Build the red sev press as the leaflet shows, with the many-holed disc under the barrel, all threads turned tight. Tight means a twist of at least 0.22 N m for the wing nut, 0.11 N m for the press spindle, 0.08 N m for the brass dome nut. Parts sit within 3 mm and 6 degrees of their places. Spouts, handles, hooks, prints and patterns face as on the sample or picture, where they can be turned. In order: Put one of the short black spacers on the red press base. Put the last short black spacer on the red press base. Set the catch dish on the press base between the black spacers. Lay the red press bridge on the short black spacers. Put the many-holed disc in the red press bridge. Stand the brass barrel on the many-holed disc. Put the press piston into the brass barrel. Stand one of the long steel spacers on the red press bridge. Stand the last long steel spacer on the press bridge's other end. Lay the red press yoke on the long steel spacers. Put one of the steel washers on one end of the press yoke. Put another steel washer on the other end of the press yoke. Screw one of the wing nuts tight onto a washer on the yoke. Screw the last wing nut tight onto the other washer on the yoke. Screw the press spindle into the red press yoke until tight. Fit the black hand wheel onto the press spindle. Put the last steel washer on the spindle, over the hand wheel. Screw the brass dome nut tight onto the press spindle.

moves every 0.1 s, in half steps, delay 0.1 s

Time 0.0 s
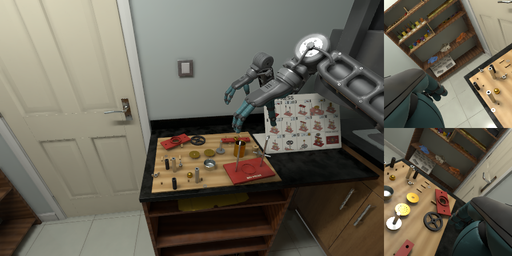C530 R557595469500600499400500490096t515488623i521606624m504606625r487607622e626618501 L543571367500600501599500511096t515512623i521394624m504394625r487393622e615559300

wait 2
Li501500500r500511501
Li502500500m501500500r500542494
Li502500500m502500500r502563467
Lr503549448
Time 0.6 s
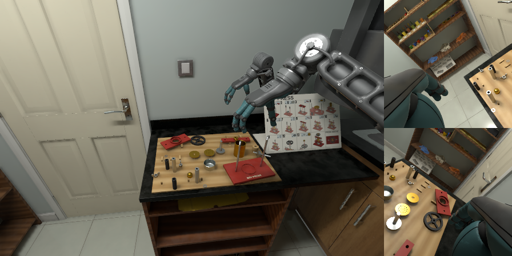C530 R557595469500600499400500491096t515488623i521606624m504606625r487607622e626618501 L543571367500600501599500511096t515512623i523395624m505394625r488439612e615559300

Lr502521457
Lr501502478
Lr500500492
hold
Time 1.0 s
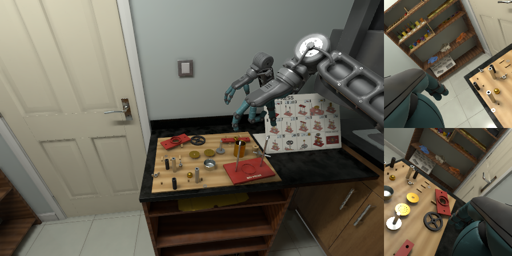C530 R557595469500600499400500491096t515488623i521606624m504606625r487607622e626618501 L543571367500600501599500511096t515512623i523394624m506394625r490460568e615559300

R500498500 L500498500
R500490500e500490500 L500490500e500490500
R500480500e500480500 L500480500e500480500
R500468500e503468500 L500468500e500468500
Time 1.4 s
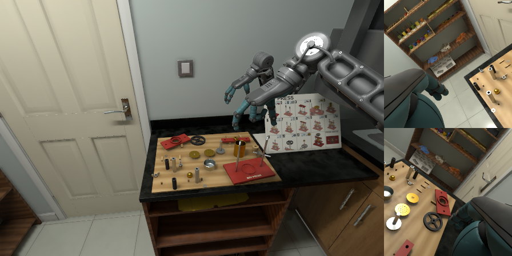C530 R557593469500600499400500491096t515488623i521606624m504606625r487607622e625616501 L543569367500600501599500511096t515512623i523394624m506394625r490460566e615557300

R500460500e500460500 L500460500e500460500
R500452500e496454498 L500452500e499454501
R500444500e485450508 L500444500e496452501
R500448500e493454498 L500448500e499454501
